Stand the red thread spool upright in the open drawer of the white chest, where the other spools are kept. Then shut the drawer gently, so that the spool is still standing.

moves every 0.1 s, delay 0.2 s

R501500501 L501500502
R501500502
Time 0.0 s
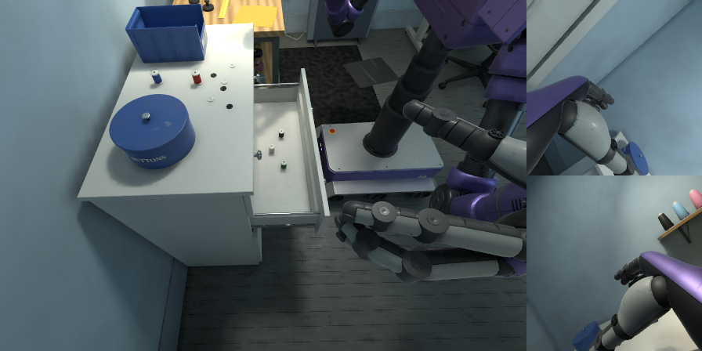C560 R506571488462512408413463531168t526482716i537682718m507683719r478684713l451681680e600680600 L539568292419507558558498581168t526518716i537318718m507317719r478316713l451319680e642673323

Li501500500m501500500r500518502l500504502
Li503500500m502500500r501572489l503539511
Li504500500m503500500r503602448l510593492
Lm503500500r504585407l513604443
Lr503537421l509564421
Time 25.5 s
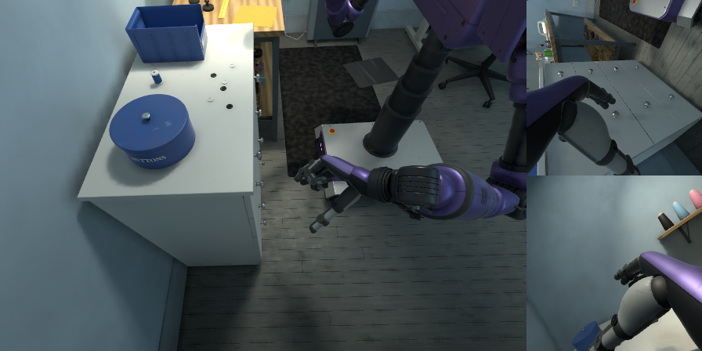C560 R506571488462512408413463531168t526482716i537682718m507683719r478684713l451681680e600680600 L531689335430568479510481402168t526517717i541319719m511318720r483430616l462432604e687678333

hold
hold
hold
hold
hold
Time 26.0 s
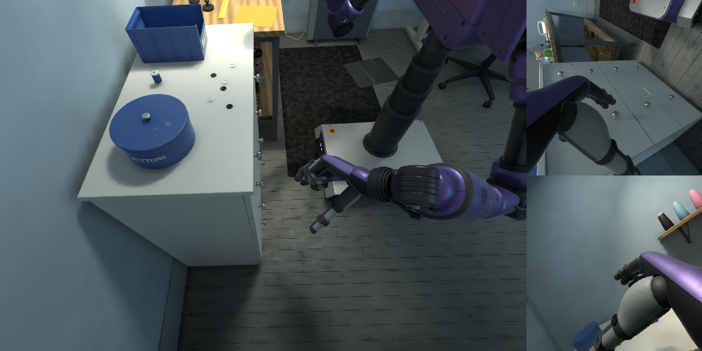C560 R506571488462512408413463531168t526482716i537682718m507683719r478684713l451681680e600680600 L531689335430568479510481402168t526519716i541321720m511317719r483430616l462432604e687678333

hold
hold
hold
hold
hold
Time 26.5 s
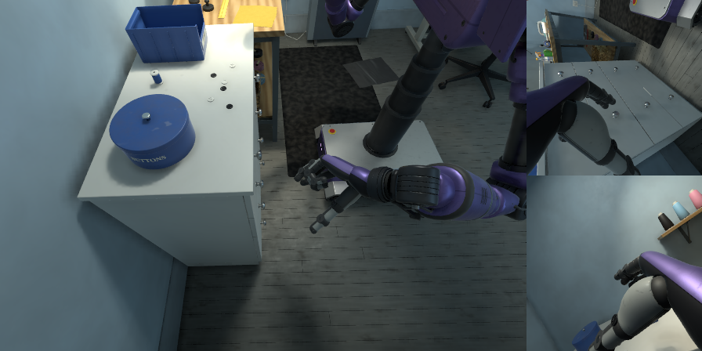C560 R506571488462512408413463531168t526482716i537682718m507683719r478684713l451681680e600680600 L531689335430568479510481402168t526519716i541321720m511317719r483430616l462432604e687678333

hold
hold
hold
hold
hold
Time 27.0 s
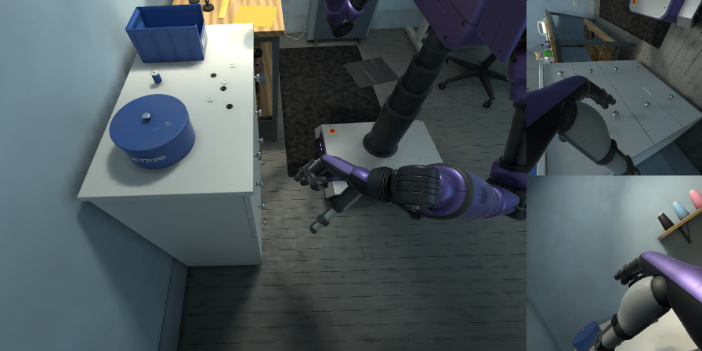C560 R506571488462512408413463531168t526482716i537682718m507683719r478684713l451681680e600680600 L531689335430568479510481402168t526519716i541321720m511317719r483430616l462432604e687678333

hold
hold
hold
hold
hold
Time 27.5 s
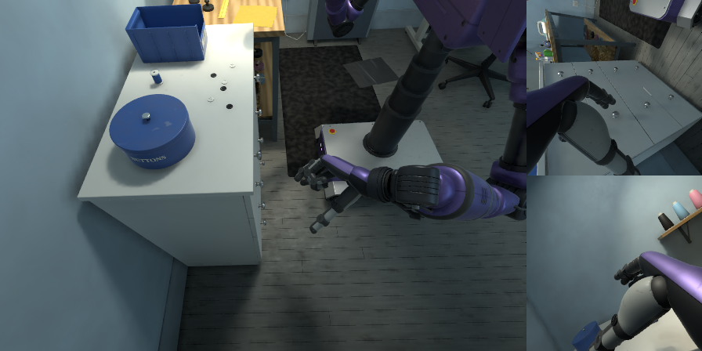C560 R506571488462512408413463531168t526482716i537682718m507683719r478684713l451681680e600680600 L531689335430568479510481402168t526519716i541321720m511317719r483430616l462432604e687678333

done
